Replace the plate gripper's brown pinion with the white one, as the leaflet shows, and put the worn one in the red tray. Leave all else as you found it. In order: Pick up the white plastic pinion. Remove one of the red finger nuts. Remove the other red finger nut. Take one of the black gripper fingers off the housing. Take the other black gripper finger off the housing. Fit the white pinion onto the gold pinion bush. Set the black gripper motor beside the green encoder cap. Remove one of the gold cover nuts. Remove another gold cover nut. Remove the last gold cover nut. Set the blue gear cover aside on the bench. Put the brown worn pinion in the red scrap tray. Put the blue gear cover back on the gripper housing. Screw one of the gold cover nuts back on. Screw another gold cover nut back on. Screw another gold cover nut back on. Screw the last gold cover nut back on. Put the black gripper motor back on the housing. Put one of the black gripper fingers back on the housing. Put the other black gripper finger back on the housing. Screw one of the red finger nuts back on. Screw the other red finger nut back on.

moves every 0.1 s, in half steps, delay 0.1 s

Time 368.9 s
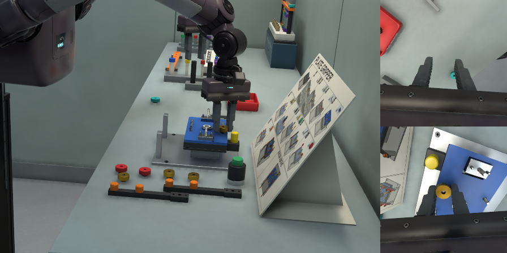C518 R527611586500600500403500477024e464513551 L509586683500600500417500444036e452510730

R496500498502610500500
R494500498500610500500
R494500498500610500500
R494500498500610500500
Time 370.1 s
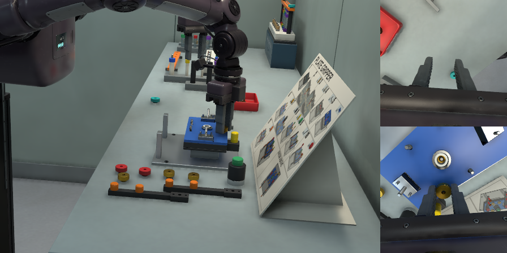C518 R528611585501600500565500576024e467522545 L509586682500600500417500444036e452510730

R494500504502610500500e504504506
R494500504502610500500e504504506
R494500504502608500500e504506504
R494500504502608500500e504506504
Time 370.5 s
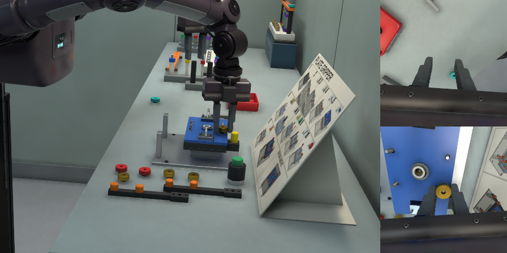C518 R528611585500600500600500503024e467522545 L509586682500600500417500444036e452510730

R496500504502610500500e502502506
R496500504502610500500e504504506
R496500504502608500500e504508502
R498500502502608500500e504504504
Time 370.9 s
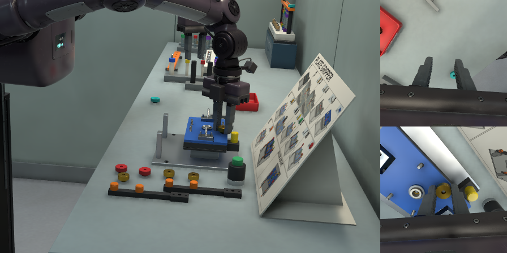C518 R527611585500600500569500428024e467522546 L509586682500600500417500444036e452510730

R498500502500610500500e504506506
R498500502500608498500e502506502
R498500502502582498500
R498500500502538500500
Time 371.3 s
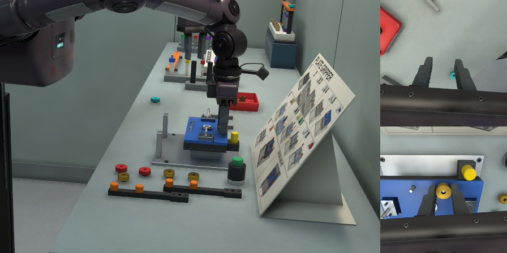C518 R527611586500600500496500400024e467522545 L509586683500600500417500444036e452510730

R498500500500510500500
hold
hold
R498500500500498500515
R498500500502498500509
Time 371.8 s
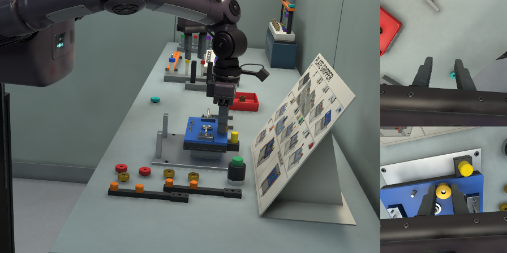C518 R527611586500600500486500401024e467523545 L509586683500600500417500444036e452510730

hold
R498500500500500498500
hold
hold
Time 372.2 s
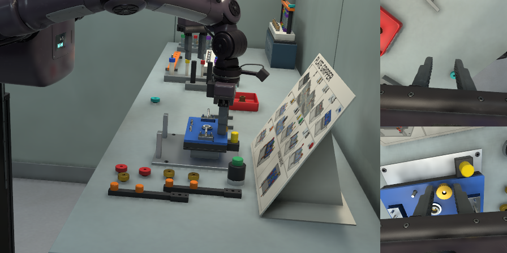C518 R527611586500600500486500401033e467523545 L509586683500600500417500444036e452510730

R496498498500474500500e501492512
R496498498500430500500
R498498498500402500500
R498498498500394500500e497476520
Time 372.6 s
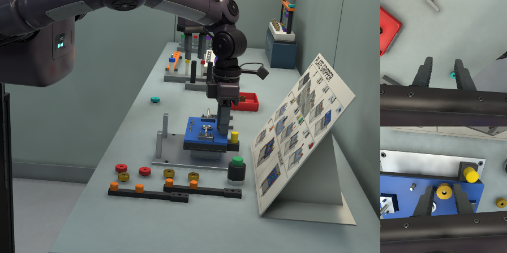C518 R527611586500600500521500402033e466521546 L509586683500600500417500444036e452510730

R498498498500392500500
R496498498500390500500
R496500500500390500500e501498508
R498498498500392500500e504506504
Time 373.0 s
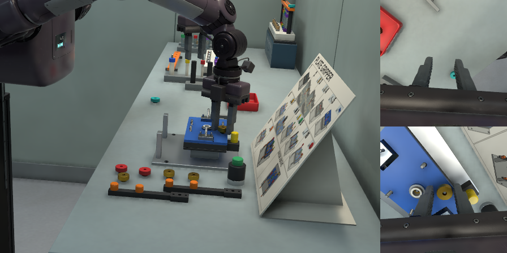C518 R527611586500600500587500450033e465516549 L509586683500600500417500444036e452510730

R498500498500392500500e504506504
R498498498500392498500
R496498498500392498500e500498506
R496498498500392500500e504506504
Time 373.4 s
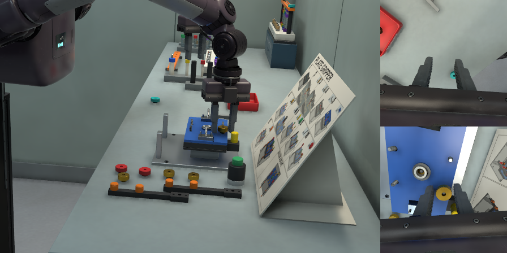C518 R527611586500600500595500530033e465515549 L509586682500600500417500444036e452510730

R496500500500390500500e506508504
R498500500500390500500e504504506
R496500498500392500500e502502506
R498498498500392500500e502504504
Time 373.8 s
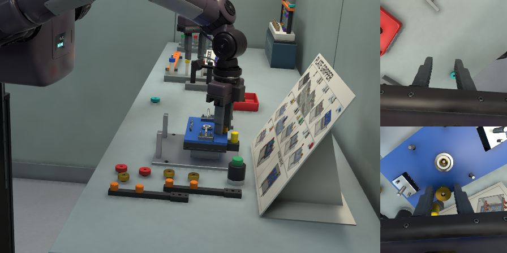C518 R527611586500600500541500591033e465516549 L509586683500600500417500444036e452510730

R498498498500392500500e504508502
R496498498500392500500e504504504
R496498498500390500500e502500506
R498498500500390498500e502502506
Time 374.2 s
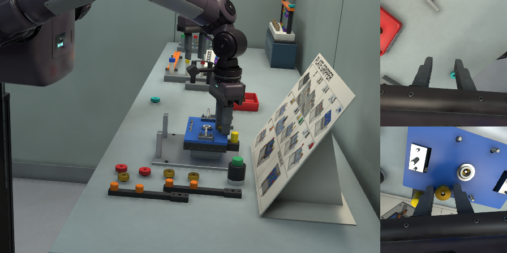C518 R527611586500600500461500592033e465516549 L509586683500600500417500444036e452510730

R498500500500392500500e504508504
R496498498500392500500e504504504
R496498498500390500500e502500504
R498498498500390500500e502502506
